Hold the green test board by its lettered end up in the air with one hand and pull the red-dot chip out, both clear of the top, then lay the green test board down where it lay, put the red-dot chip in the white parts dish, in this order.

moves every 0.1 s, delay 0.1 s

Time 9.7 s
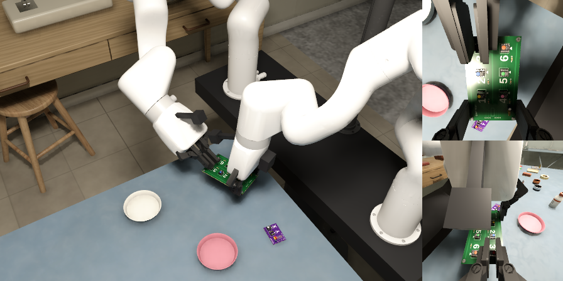C547 R500707426568550447441495419009e470634554 L520713416493600505559500580069e620608410

R500498498508499494500e503494488 L501502499
R500499498508500494500
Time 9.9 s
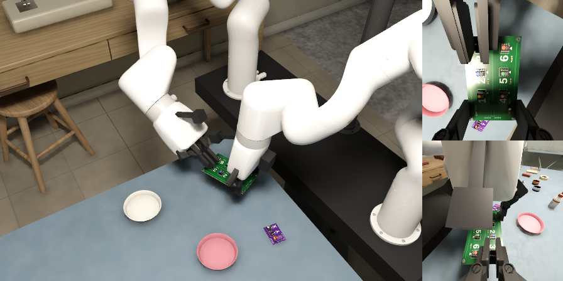C547 R499707426570550449441499419009e471633551 L520713416493600505559501581069e621608410

R500499499503500498500
R501499501496500503500
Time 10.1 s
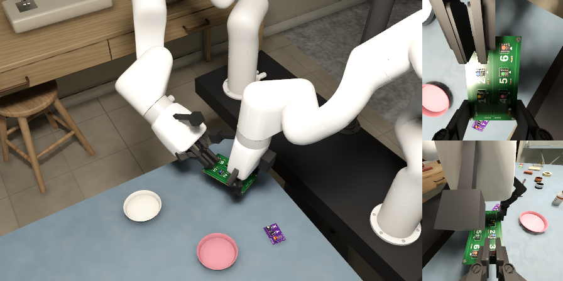C547 R499707426572550451441506419009e471632550 L520713416493600505559500581069e621608410

R501499502491500506500
R501499502491500505500
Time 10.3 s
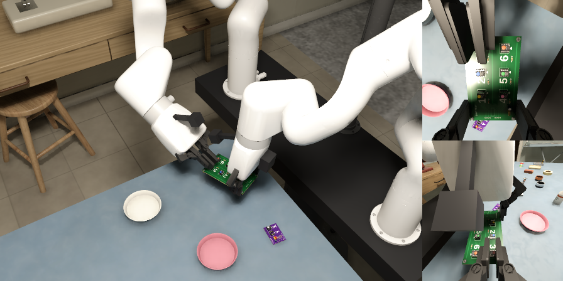C547 R500707426570551450441501419009e471633552 L520713416493600505559500580069e621608410

R500499500497500501500
R500499499504500497500
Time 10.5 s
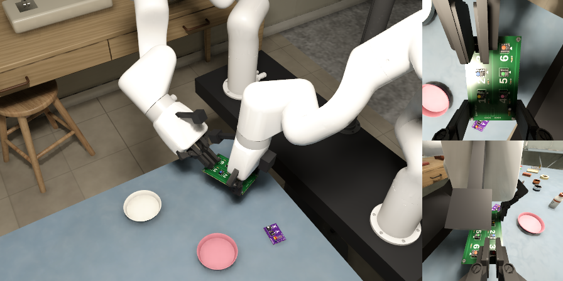C547 R500707426568550447441495419009e471633553 L520713416493600505559500580069e621608410

R499499498508500494500
R500499499509500494500
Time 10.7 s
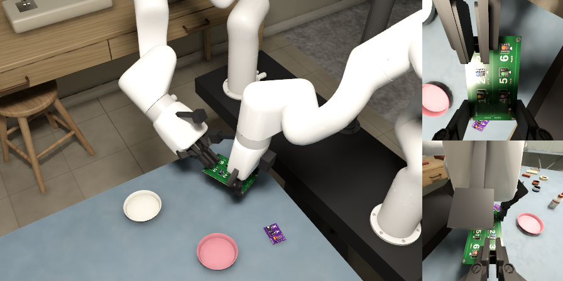C547 R500707426570550449441499419009e471633551 L520713416493600505559500581069e621608410

R500499500503500497500
R501499501496500502500
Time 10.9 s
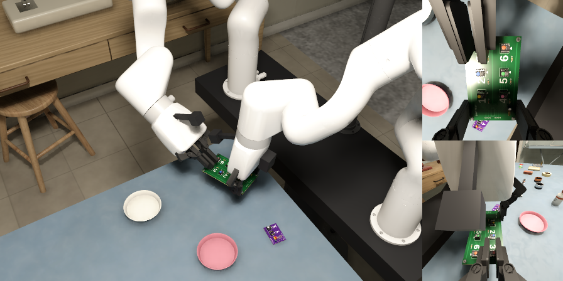C547 R499707426571550451441506419009e471632550 L520713416493600505559500581069e621608410

R502499501491500506500
R502499501491500506500
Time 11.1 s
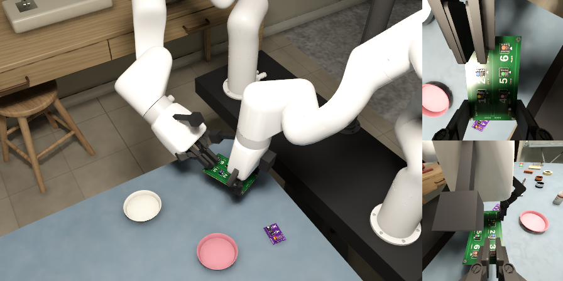C547 R500707426570550449441501419009e471633552 L520713416493600505559500580069e621608410

R501498500497500502500
R500499500504500496500
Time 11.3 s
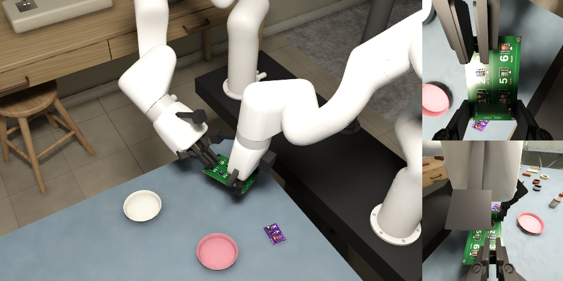C547 R500707426568550447441495419009e471633553 L520713416493600505559500580069e621608410

R499499498508500493500
R500499498508500493500
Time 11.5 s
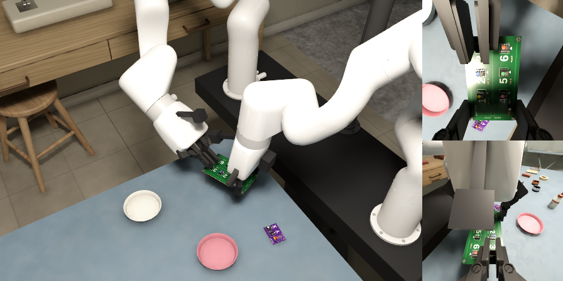C547 R500707426570550449441499419009e471633552 L520713416493600505559501581069e621608410

R500499499503500498500
R501499501496500503500
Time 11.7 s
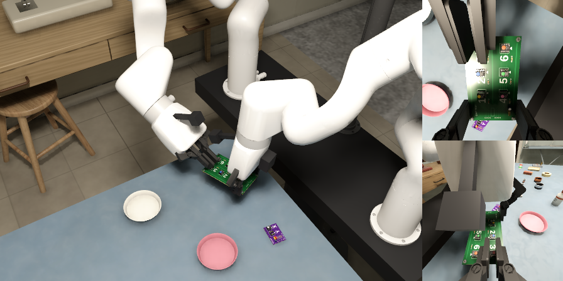C547 R499707426572550451441506419009e471633550 L520713416493600505559501581069e621608410

R502499502491500506500e502499509
R501499502491500506500e501501509
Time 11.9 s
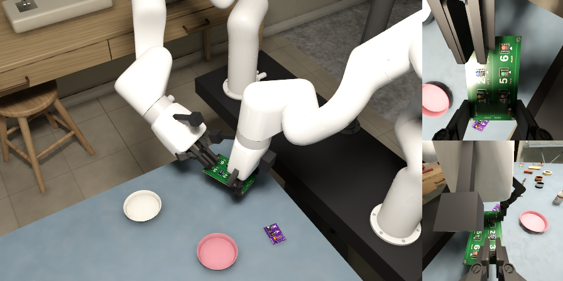C547 R500706426570550449441501419009e471633552 L520713416493600505559500581069e620608410

R500499500497500502500
R499500499504500497500
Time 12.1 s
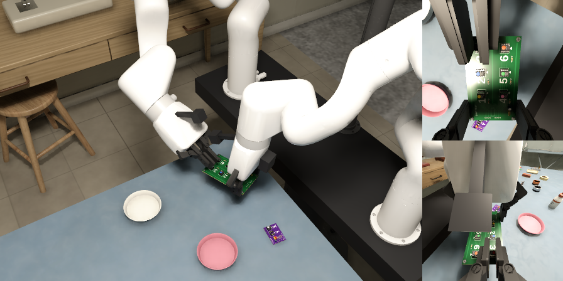C547 R500706426569550447441494419009e471633553 L520714416495600504559500581069e620608410

R498501499509500494500
R499500499509500494500
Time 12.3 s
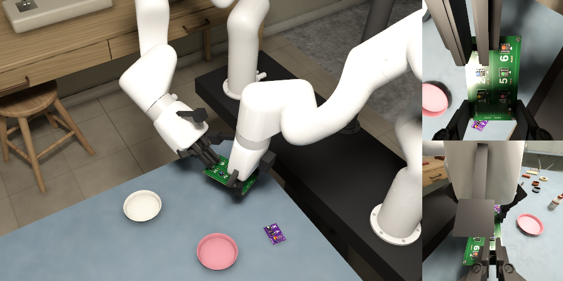C547 R500706426570549448441499419009e471633551 L520714416494600504559500581069e620608410

R499500500503500498500
R500500500497500502500
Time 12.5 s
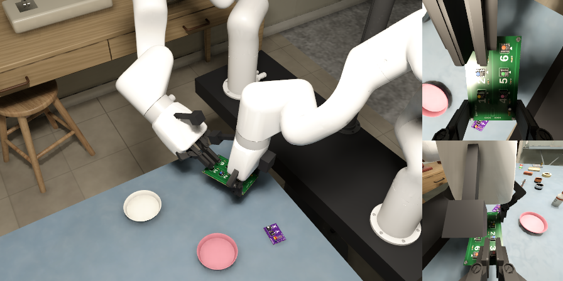C547 R500706426572550451441506419009e472632550 L520714416494600504559500581069e620608410

R500499501495500503500
R501498500 L500500500
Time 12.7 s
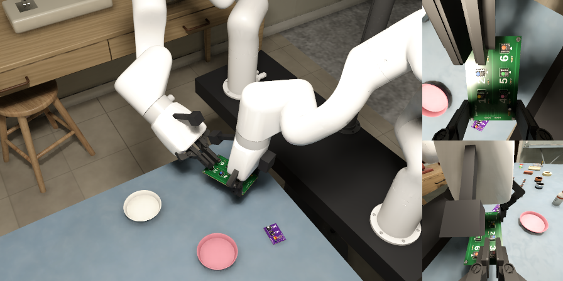C547 R500706426571550450441502419009e471632551 L520714416494600504559500581069e620608410

R500498500499500501500
R500499500
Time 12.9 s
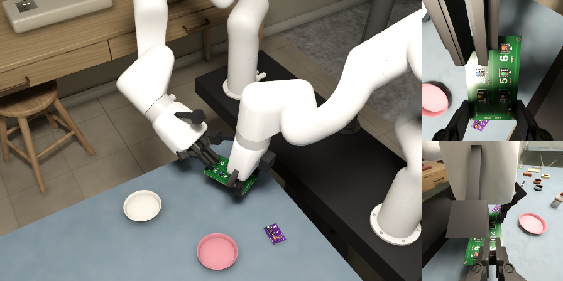C547 R500706426570550449441501419009e471632552 L520714416494600504559500581069e620608410

hold
hold
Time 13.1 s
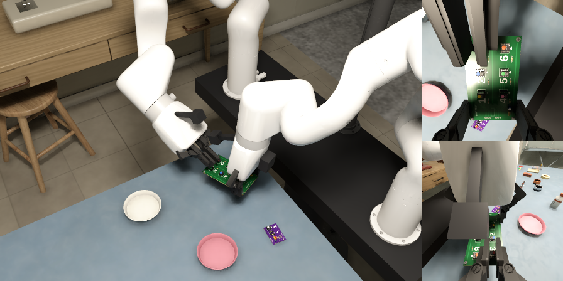C547 R500705426570550449441500419009e472632552 L520714416494600504559500581069e620608410

hold
R497497502
R493494505
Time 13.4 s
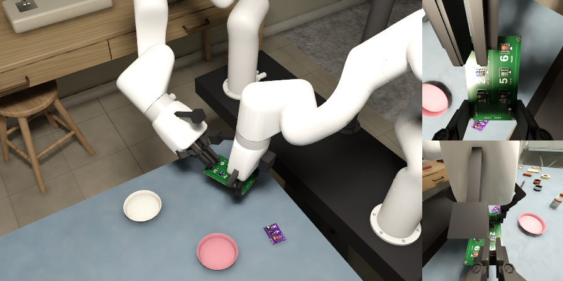C547 R500706426570550449441500419009e472632552 L520714416494600504559500581069e620608410

R482494510
R473498512 L500501500
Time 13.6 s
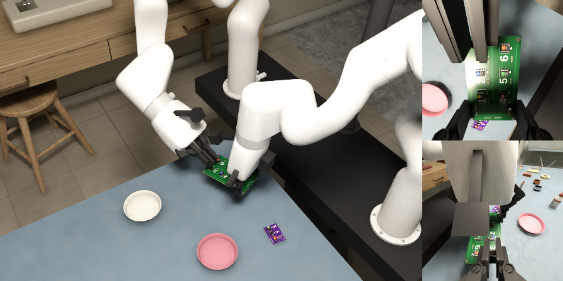C547 R498704427570550449441500419009e472632554 L520714416494600504559500581069e620608410

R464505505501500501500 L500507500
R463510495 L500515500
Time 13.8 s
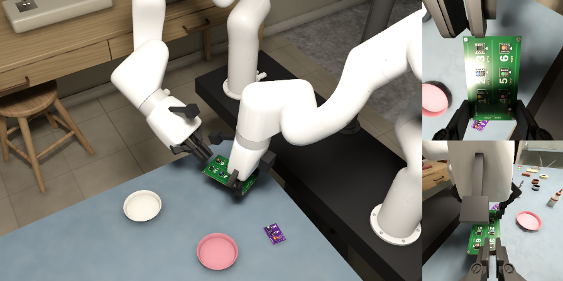C547 R492704429570550449441500419009e472632555 L520714416494600504559500581069e619608410

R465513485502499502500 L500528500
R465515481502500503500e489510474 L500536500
